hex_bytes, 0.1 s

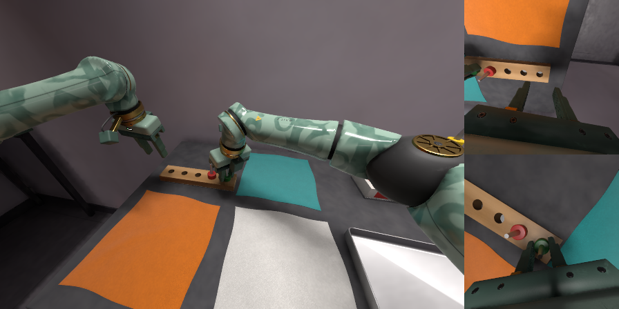R -19 344 380, -14 97 21, 84 0 55, 27. L -230 257 391, 9 97 24, -94 0 34, 46. Base. Camera 1234, 0 57 82, 100 0 0

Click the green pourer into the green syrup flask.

8057FF7E7800800800FFD80080080080080080094F800800800
